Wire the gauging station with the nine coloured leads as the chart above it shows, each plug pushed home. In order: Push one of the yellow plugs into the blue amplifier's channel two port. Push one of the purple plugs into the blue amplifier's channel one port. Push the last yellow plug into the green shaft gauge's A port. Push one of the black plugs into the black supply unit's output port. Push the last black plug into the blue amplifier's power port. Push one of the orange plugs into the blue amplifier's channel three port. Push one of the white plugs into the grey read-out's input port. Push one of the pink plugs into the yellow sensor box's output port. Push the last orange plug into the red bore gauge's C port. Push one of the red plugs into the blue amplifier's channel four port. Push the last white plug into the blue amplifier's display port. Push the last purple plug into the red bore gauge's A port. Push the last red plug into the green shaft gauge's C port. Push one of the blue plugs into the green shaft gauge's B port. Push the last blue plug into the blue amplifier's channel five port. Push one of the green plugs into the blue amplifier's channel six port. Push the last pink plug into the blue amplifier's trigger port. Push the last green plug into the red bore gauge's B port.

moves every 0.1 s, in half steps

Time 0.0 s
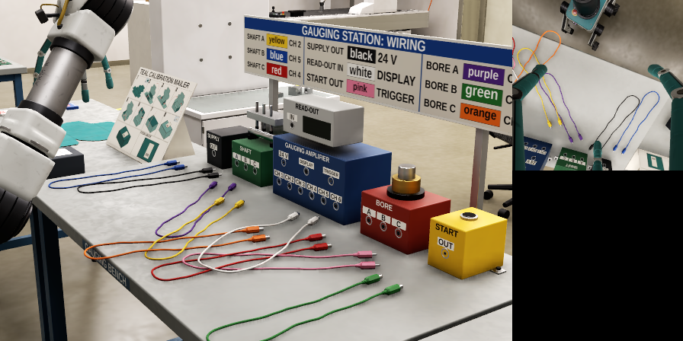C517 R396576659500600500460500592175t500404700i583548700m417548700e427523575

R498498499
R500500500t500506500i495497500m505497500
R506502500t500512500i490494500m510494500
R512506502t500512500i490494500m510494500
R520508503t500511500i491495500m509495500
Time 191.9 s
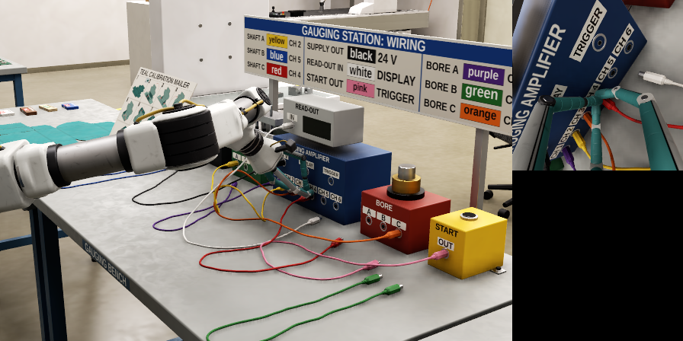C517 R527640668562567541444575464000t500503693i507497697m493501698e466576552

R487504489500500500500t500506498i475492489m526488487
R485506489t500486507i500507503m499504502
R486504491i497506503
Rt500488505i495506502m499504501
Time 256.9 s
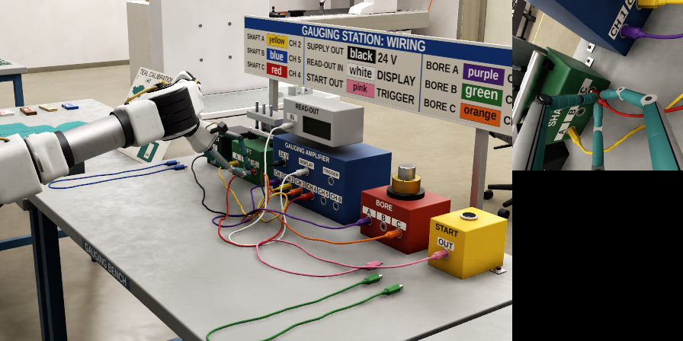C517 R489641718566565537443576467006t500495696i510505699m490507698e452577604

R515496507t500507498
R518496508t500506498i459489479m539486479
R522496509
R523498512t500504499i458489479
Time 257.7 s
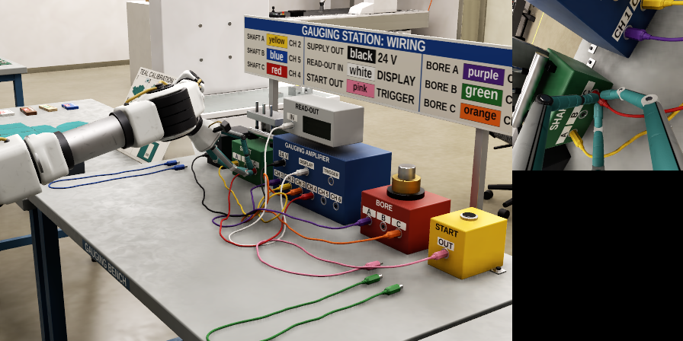C517 R491641719566566537443575467005t500497695i510505698m490507698e452577605

Rm533480483
R500500500t500515493i466483482
Rm534482483
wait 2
R497498501
Ri465484482m534483482
hold
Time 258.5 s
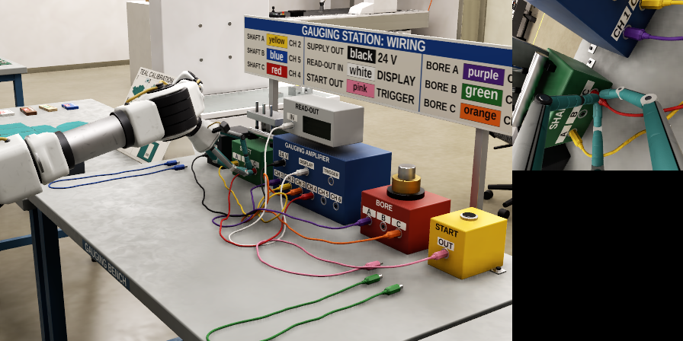C517 R491641719566565537444576467005t500496695i510504698m490506698e452577605

hold
hold
Rt500514494i464485482
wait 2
Rt500510496i474490489m525489489
R500498500t500503499i492497498m508497498
Rt500499500i501500500m499500500
Rt500498500i501500500m499500500
R500500500t500498500i501501499m499500499
R500500500t500497500i501501499m499501499
Rt500491502i506504500m495503500
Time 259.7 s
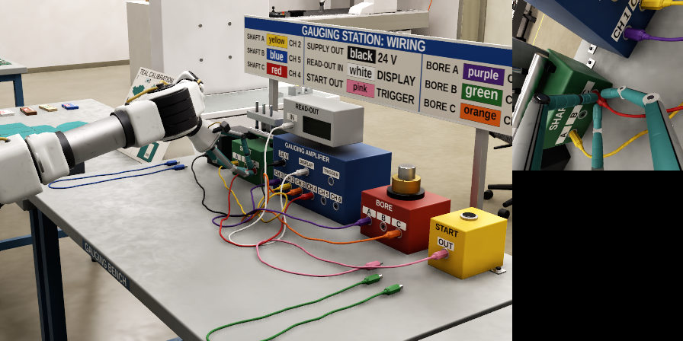C517 R491641719566565537443576467011t500494695i513505698m487507698e452577604

Rt500482504i511507501m488507501
Rt500483503i510507501
Rt500489502m494504501
Rt500489502
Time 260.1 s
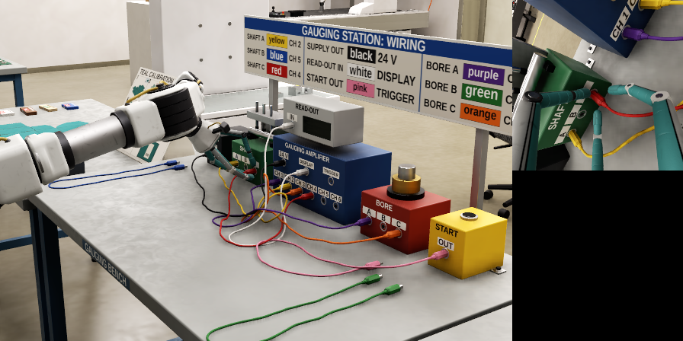C517 R491641719566565537443576467037t500480697i523513699m476514699e452577604

Rt500489503i501501500
Rt500487503
R500494500t500486503
R498492499t500485503
R494484498t500484503
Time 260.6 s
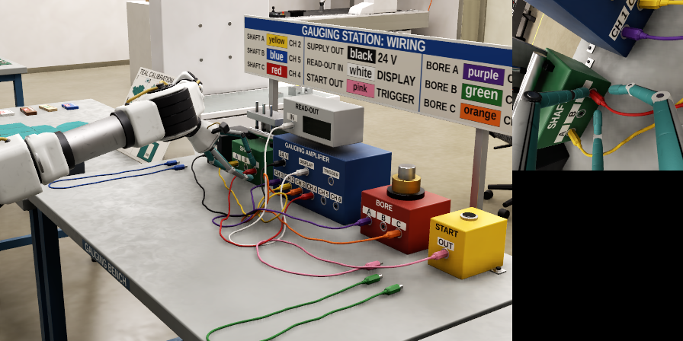C517 R490641718566565537443576467039t500478698i524513699m476514700e452577604

R489474494500500500500t500483503
R479456487499500504500t500484503
R466446480496498505500
R444448473495496509500
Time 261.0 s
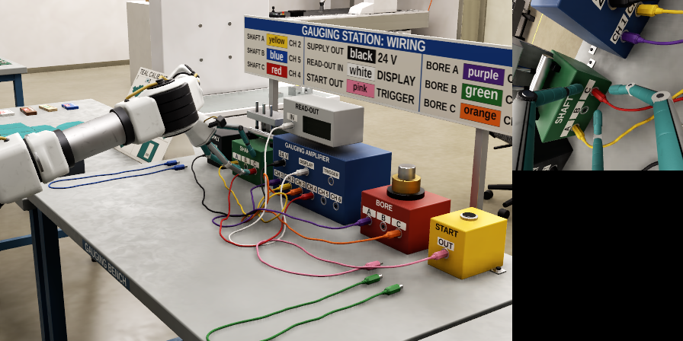C517 R488636717565566537442575467049t500463701i524513699m476514700e453574602

R422462468492494512500t500499500
R405480468491494514500t500509499
R396496470491494516500t500511498
R392504475491494516500
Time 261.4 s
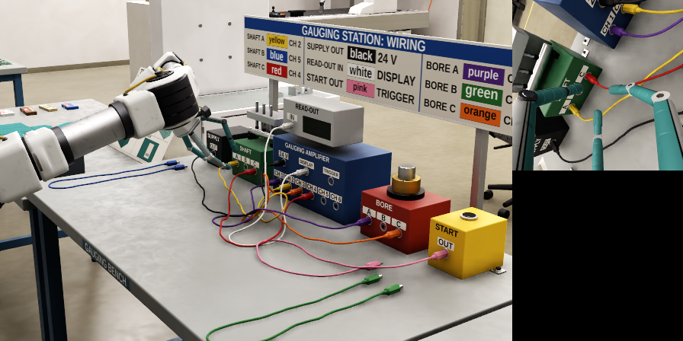C517 R474632711559572536439569462045t500468700i524513699m476514700e453569599

R393506479491494516500
R401506486491494516500t500501500
R420506494491494516500
R453506503491494514500
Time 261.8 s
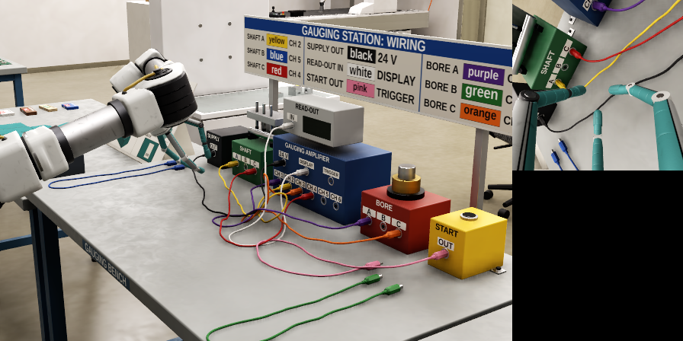C517 R458634708551579535435562457043t500472699i524514699m476514700e452569600

R483502507492494512500
R502500507
R503498505
hold
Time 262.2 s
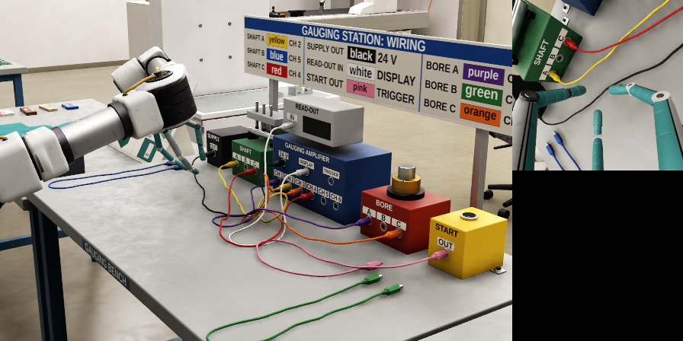C517 R456634709546582533433557453043t500472699i524514699m476514700e452570601

hold
hold
hold
B499504500
B498515500
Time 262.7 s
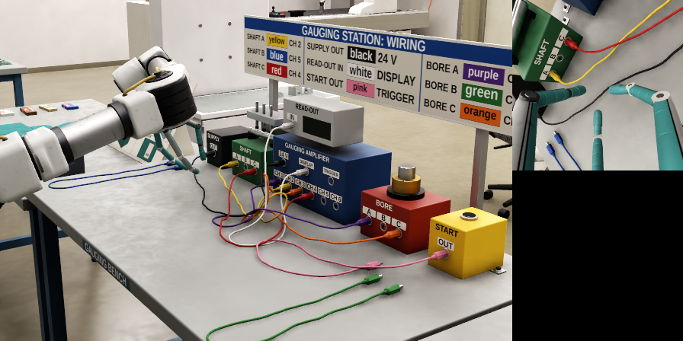C517 R456634709546582533432557453043t500472699i524514699m476514700e452570602

B495529500
B493543499
B491554500
B490561500
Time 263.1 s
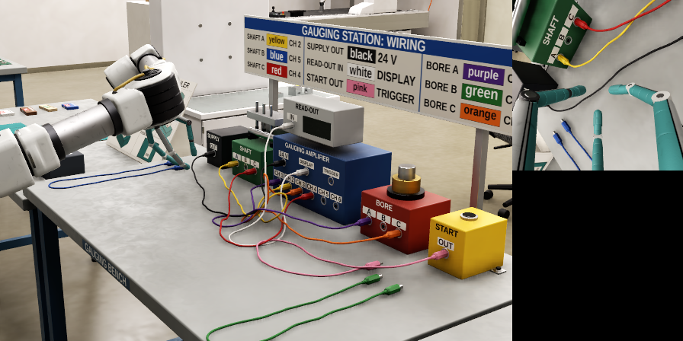C517 R447634722546582533432557453043t500472699i524514699m476514700e442570617

B490563500
B490560499
B491554499
B492545500
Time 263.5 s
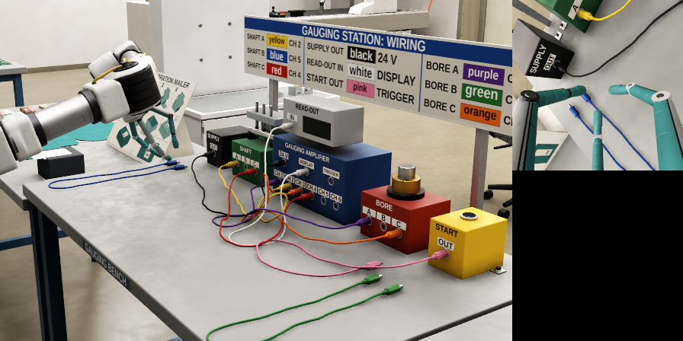C517 R433635745546582532433557452043t500472699i524514699m476514700e429570637

B495533500
B497518500
hold
hold
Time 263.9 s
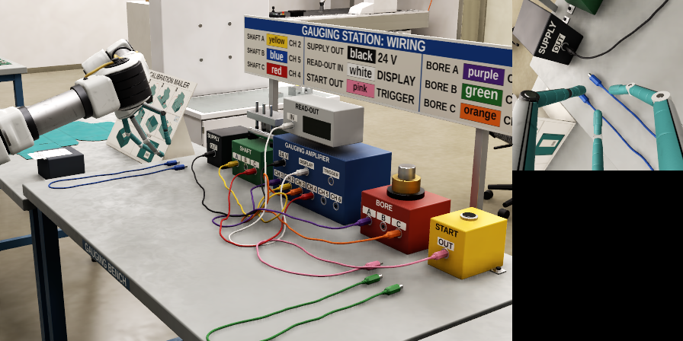C517 R428635753546582532433557453043t500472699i524514699m476514700e425570643

hold
hold
hold
R504506512 B500500500
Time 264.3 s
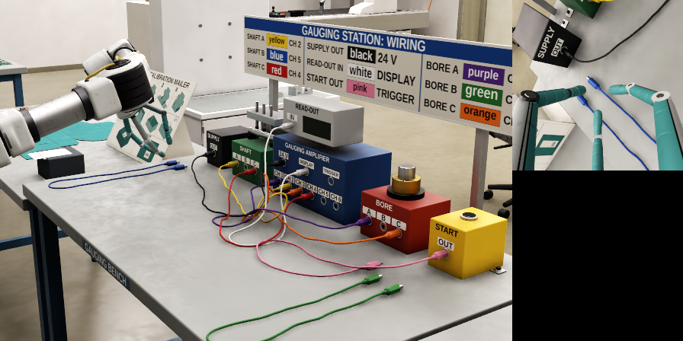C517 R429634751546582533432557453043t500472699i524514699m476514700e425570643

R516512516
R525522521
R528528524
R520526521
